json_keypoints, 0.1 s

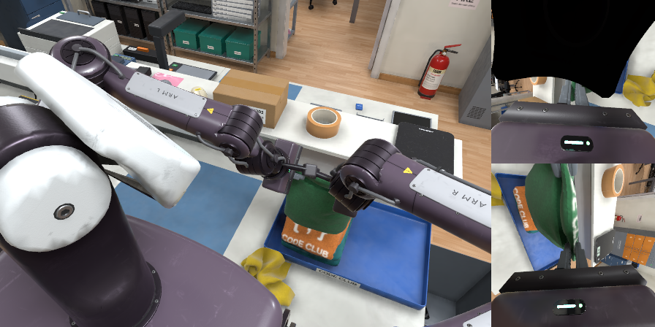R 550 -183 368, 67 0 -74, 74 -1 67, 8. L 549 -61 371, 64 -31 -71, -74 0 -67, 7. Base. Camera -11 -170 975, 64 29 -72, 41 -91 -1
{"right": {"points": [470.2, -183.1, 456.9, 539.9, -182.7, 358.2, 560.9, -182.8, 377.0]}, "left": {"points": [472.5, -24.0, 456.1, 538.6, -60.6, 361.9, 558.8, -60.7, 380.0]}, "base": [0.0, 0.0, 0.000]}

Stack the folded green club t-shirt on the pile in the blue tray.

{"right": {"points": [470.4, -179.2, 457.4, 541.6, -179.2, 360.0, 559.8, -179.3, 376.4]}, "left": {"points": [472.5, -20.0, 456.1, 539.6, -57.0, 362.9, 558.0, -57.1, 379.5]}, "base": [0.0, -13.4, 0.000]}
